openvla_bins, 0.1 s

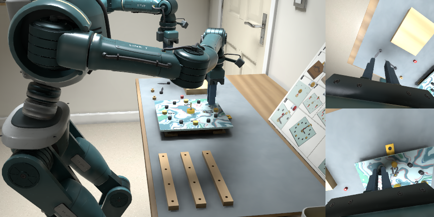R 164 -30 1115, 0 91 42, 11 42 -90, 10. L 21 -208 1374, 0 91 41, 37 39 -85, 28. Base. Camera 498, 0 -91 -41

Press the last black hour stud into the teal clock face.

129 130 128 128 128 128 16 128 128 128 128 128 128 64 128 128 128
